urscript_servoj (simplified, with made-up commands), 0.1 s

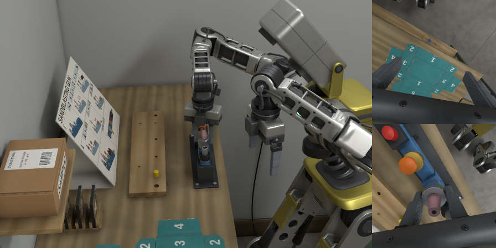R joints 107 53 -96 126 -78 90 -162, 344 -181 116, -1 -1 -100, -81 58 0, 39. L joints 147 52 -107 95 128 -115 47, 350 270 355, 0 0 -100, 0 100 0, 110. Torso joints 374. Camera 891 1368 1244, -25 -80 -55, -95 32 -3
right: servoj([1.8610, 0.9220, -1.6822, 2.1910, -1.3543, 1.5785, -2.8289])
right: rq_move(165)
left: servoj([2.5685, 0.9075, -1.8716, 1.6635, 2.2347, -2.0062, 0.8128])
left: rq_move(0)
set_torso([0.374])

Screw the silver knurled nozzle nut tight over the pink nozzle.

right: servoj([1.8644, 0.9226, -1.6863, 2.1897, -1.3513, 1.5756, -2.6134])
right: rq_move(194)
